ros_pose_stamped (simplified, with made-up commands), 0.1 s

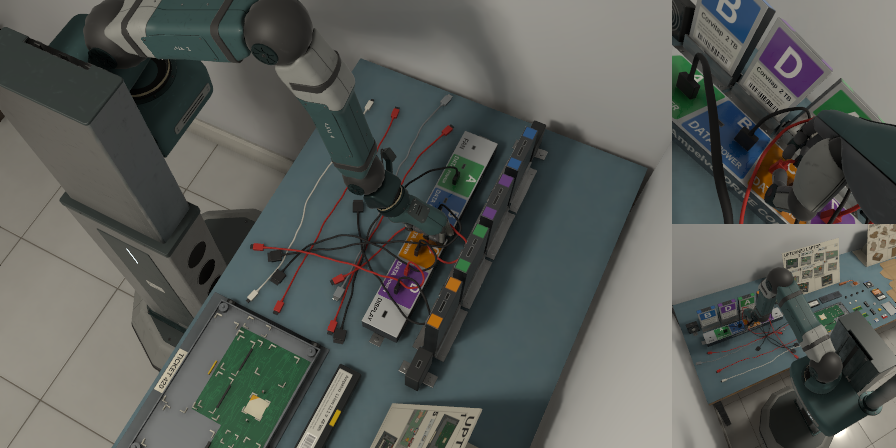R 134 -549 43, 3 -4 -100, 7 -100 4, 8, tips 17 31 106, 18 64 108, 6 43 75. Base. Camera -483 -794 1431, 36 27 -89, 48 -87 -7
pose: {position: {x: 0.1341, y: -0.5490, z: 0.0434}, orientation: {x: 0.999, y: 0.033, z: 0.016, w: 0.021}}
gripper: {position: 0.0076}
thumb: {thumb_x: 0.0173, thumb_y: 0.0308, thumb_z: 0.1061}
index: {index_x: 0.0176, index_y: 0.0638, index_z: 0.1080}
middle: {middle_x: 0.0065, middle_y: 0.0430, middle_z: 0.0750}
base: {forward: 0.0000, left: 0.0000, turn_left: 0.000}

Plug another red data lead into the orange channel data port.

pose: {position: {x: 0.1344, y: -0.5489, z: 0.0414}, orientation: {x: 0.999, y: 0.033, z: 0.016, w: 0.019}}
gripper: {position: 0.0075}
thumb: {thumb_x: 0.0169, thumb_y: 0.0312, thumb_z: 0.1060}
index: {index_x: 0.0173, index_y: 0.0635, index_z: 0.1080}
middle: {middle_x: 0.0064, middle_y: 0.0440, middle_z: 0.0785}
base: {forward: 0.0002, left: 0.0000, turn_left: 0.000}
